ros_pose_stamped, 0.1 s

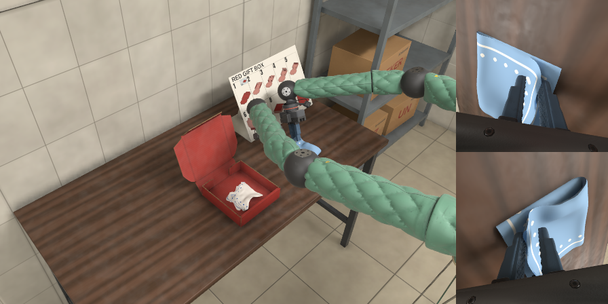R 906 -149 32, -50 24 -83, -85 4 53, 18. L 910 -50 29, -53 -18 -83, 85 -4 -53, 18. Base. Camera 147 1037 1214, 52 -52 -68, -71 -70 0
right_pose: {position: {x: 0.9065, y: -0.1495, z: 0.0322}, orientation: {x: 0.638, y: -0.713, z: -0.268, w: 0.114}}
right_gripper: {position: 0.0179}
left_pose: {position: {x: 0.9101, y: -0.0505, z: 0.0290}, orientation: {x: -0.672, y: -0.680, z: 0.261, w: 0.130}}
left_gripper: {position: 0.0177}
base: {forward: 0.0000, left: 0.0000, turn_left: 0.000}

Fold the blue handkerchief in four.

right_pose: {position: {x: 0.9094, y: -0.1517, z: 0.0372}, orientation: {x: 0.638, y: -0.713, z: -0.268, w: 0.114}}
left_pose: {position: {x: 0.9132, y: -0.0496, z: 0.0340}, orientation: {x: -0.673, y: -0.680, z: 0.261, w: 0.130}}
base: {forward: 0.0001, left: 0.0000, turn_left: 0.000}
